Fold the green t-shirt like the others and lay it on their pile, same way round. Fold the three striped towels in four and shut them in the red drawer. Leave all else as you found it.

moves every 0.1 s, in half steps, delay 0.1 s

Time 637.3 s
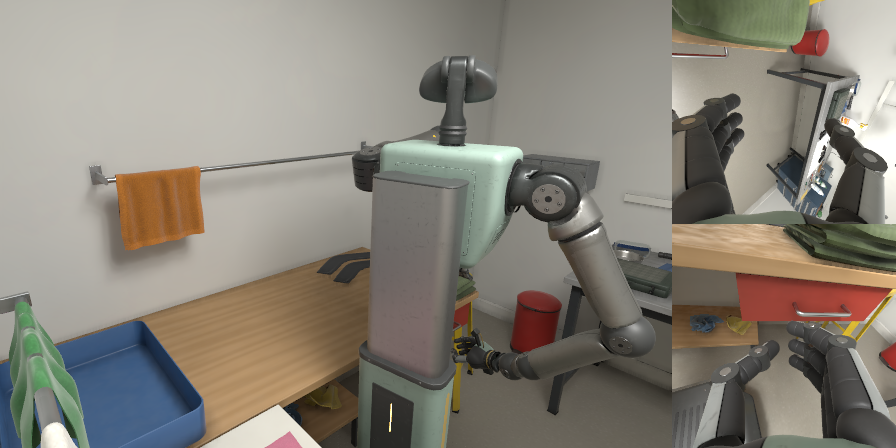C517 R606705547459534584583475551011t500485644i523513647m500513647r477513647e661623442 L621637579553571546553429547098t500559645i523443647m500443647r477443647e587535597

R530474476500508490500t500495501i500505500m500504500r500505500 Lt500505500i500496500m500496500r500496500
R528474478500506490500t500498500i500502500m500501500r500502500 Lt500502500i500499500m500499500r500499500
R524474478500506490500t500496500i500505500m500504500r500505500e522476480 Lt500505500i500496500m500496500r500496500
R522474482500506492500t500499500i500501500m500501500r500501500 Lt500501500i500499500m500499500r500499500
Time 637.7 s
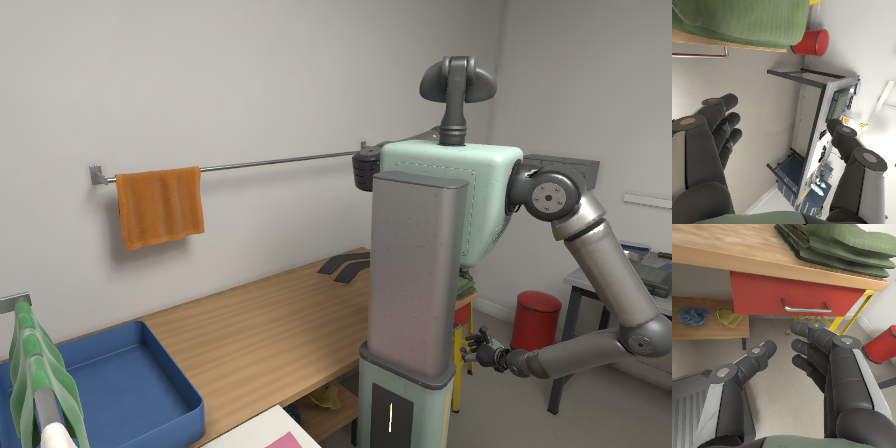C517 R613700542465537586583469547018t500482645i523517647m500517647r477517647e665617434 L621637579553571546553429547104t500562645i523440647m500440647r477440647e587535597

R522476484500506492500t500496500i500504500m500504500r500504500 Lt500504500i500495500m500495500r500495500
R520476484502504492500t500499500i500501500m500501500r500501500 Lt500501500i500499500m500498500r500499500
R518478486502504492500t500496500i500504500m500504500r500504500 Lt500504500i500496500m500496500r500496500
R514480488500504494500t500499500i500501500m500501500r500501500 Lt500501500i500499500m500499500r500499500
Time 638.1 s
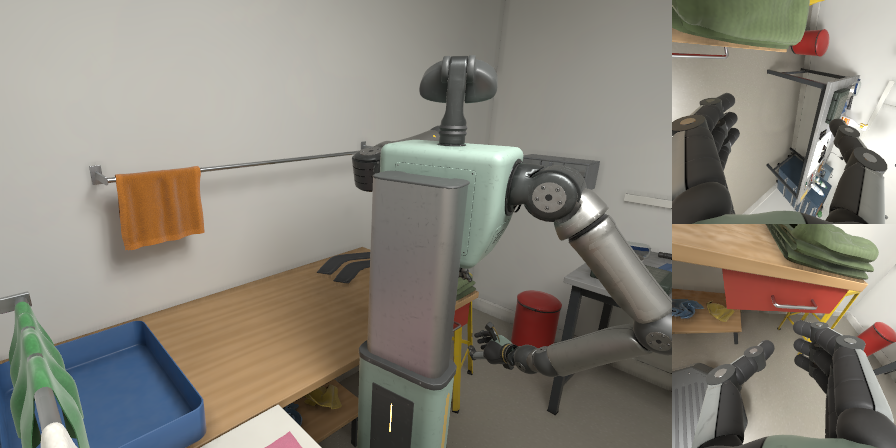C517 R618694538471539587582464544023t500479645i523520647m500520647r477520647e669612430 L621637579553571546553429547111t500565645i523437647m500437647r477437647e587535597

R512480490500504494500t500496500i500504500m500504500r500504500 Lt500504500i500495500m500496500r500495500
R510482492500504494500t500493500i500506500m500507500r500506500 Lt500507500i500493500m500493500r500493500
R506490494t500490500i500510500m500510500r500510500 Lt500506501i500492500m500492500r500491500
Rt500488500i500511500m500511500r500511500 Lt500507500i500494500m500494500
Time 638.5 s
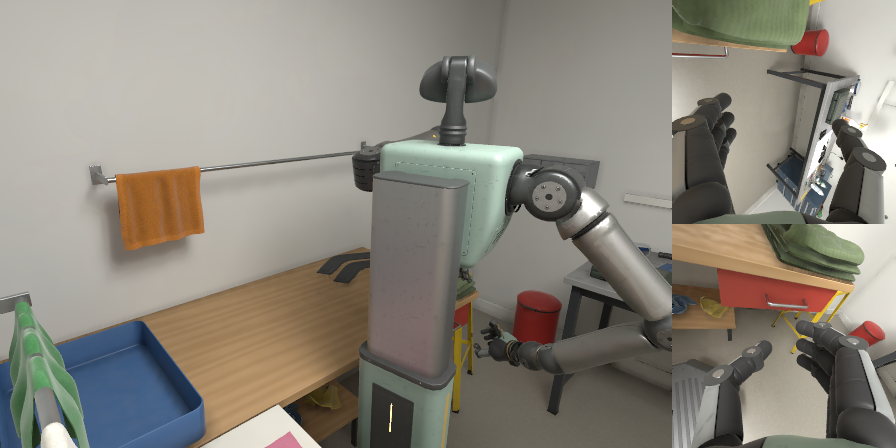C517 R621690536476541588582460541030t500476645i523523647m500523647r477523647e671609427 L621637579553571546553429547119t500569645i523432647m500432647r477432647e587535597

Rt500488500i500512500m500512500r500512500
Rt500487500i500512500m500512500r500512500 Lm500499500
Rt500487500i500512500m500512500r500512500
Rt500487500i500512500m500512500r500512500
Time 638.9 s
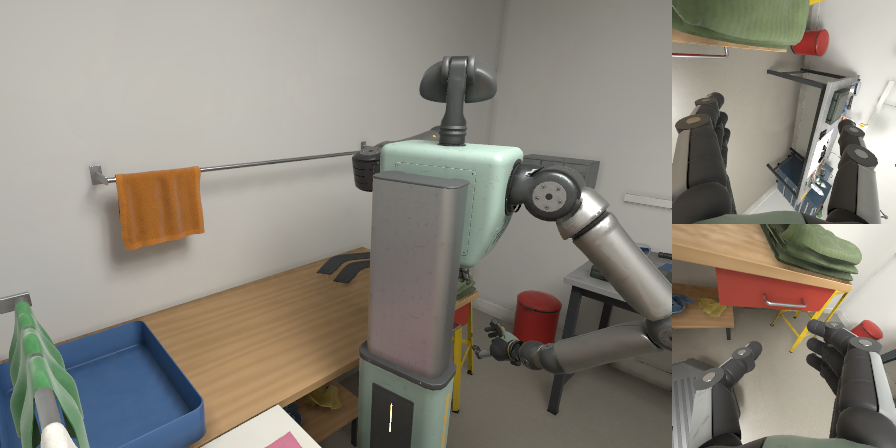C517 R622690535476541588582460541056t500463645i523536647m500536647r477536647e671609426 L621637579553571546553429547126t500576645i523426647m500426647r477425647e587535597

R496500500t500487500i500512500m500512500r500512500
Rt500487500i500512500m500512500r500512500
Rt500487499i500512499m500512499r500512499
Rt500486499i500512499m500512499r500512499
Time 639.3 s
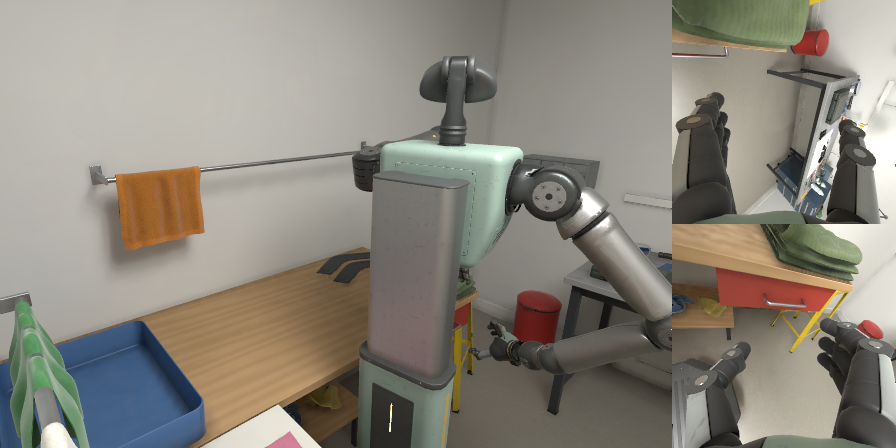C517 R621690535476541588582460541084t500449646i523550647m500550647r477550647e671609426 L621637579553571546553429547126t500576645i523426647m500426647r477426647e587535597

Rt500487499i500512499m500512499r500512499
Rt500489500i500511500m500512500r500511500
Rt500488500i500512500r500508501
Rt500493501i500506501m500507500r500509500
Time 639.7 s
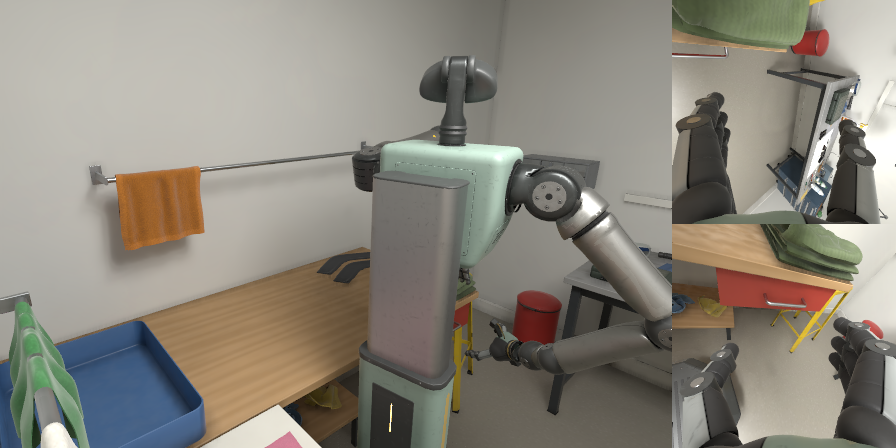C517 R621690535476541588582460541113t500435645i523565646m500565647r477565646e671609426 L621637579553571546553429547126t500576645i523426647m500426647r477426647e587535597

Ri500505500m500505500
Rt500496500m500504500
Ri500502500
hold
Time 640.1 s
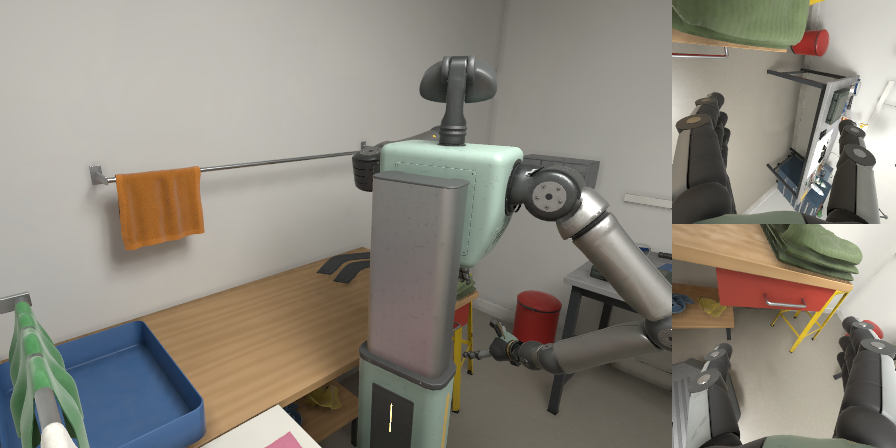C517 R621690535476541588582460541126t500427646i523573646m500573647r477574646e671609426 L621637579553571546553429547126t500576645i523426647m500426647r477426647e587535597

hold
hold
hold
hold
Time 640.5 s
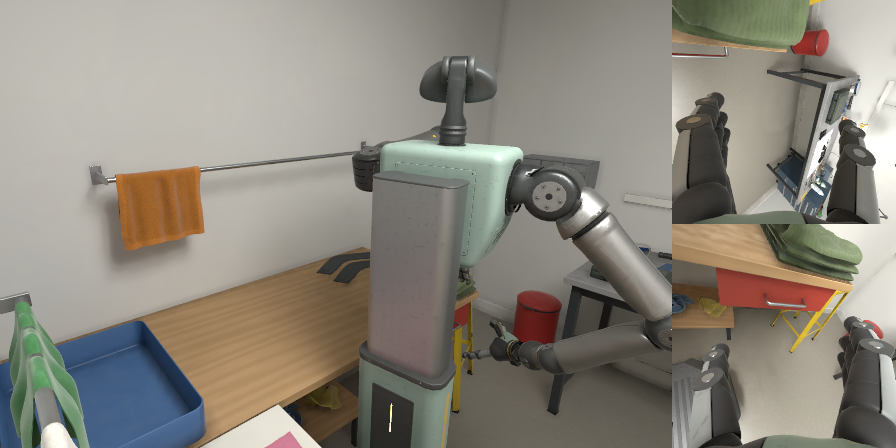C517 R621690535476541588582460541126t500424645i523574646m500574647r477574646e671609426 L621637579553571546553429547126t500576645i523426647m500426647r477426647e587535597

hold
hold
hold
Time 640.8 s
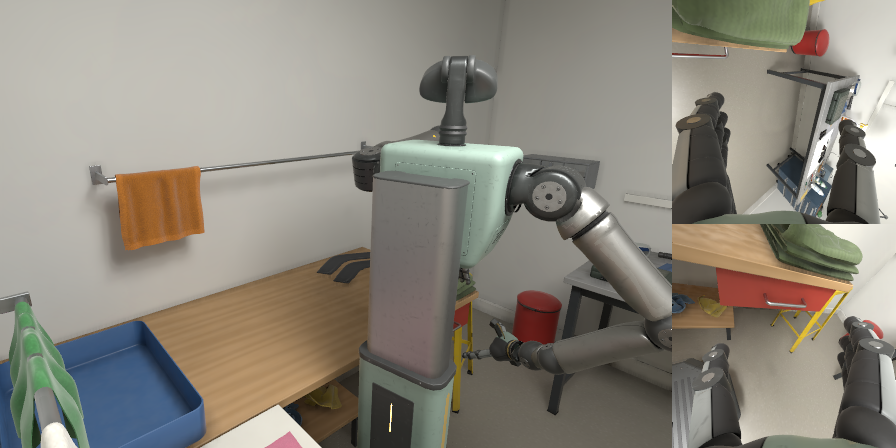C517 R621690535476541588582460541126t500424645i523574647m500574647r477574646e671609426 L621637579553571546553429547126t500576645i523426647m500426647r477426647e587535597

hold
hold
hold
hold
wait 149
done
